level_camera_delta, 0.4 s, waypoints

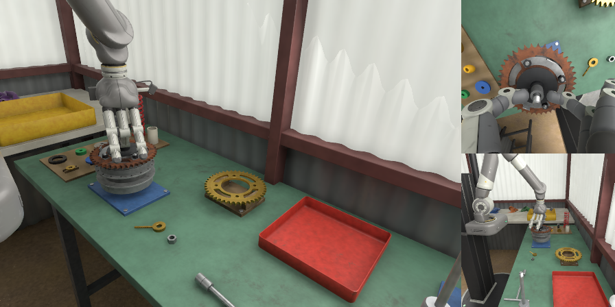R -278 342 753, 0 100 0, 44 0 -90, 31, tips 0 -28 158, 30 123 159, 0 26 160, -30 125 157. Base. Camera 1243, 2 44 90, 100 -5 0

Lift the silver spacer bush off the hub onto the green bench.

R501500500500500500487t500504500i500502498m500492500r500500500 B500500500
